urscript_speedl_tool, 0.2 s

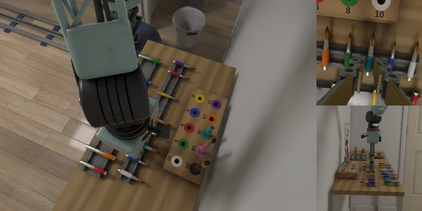R -62 585 123, 0 100 0, -41 0 -91, 18. Camera 1427, -1 92 39, 100 1 0

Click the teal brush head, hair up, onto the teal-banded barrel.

speedl(in_tool([0.000, 0.000, 0.000, 0.00, 0.00, 0.00]), a=5)
rq_move(241)
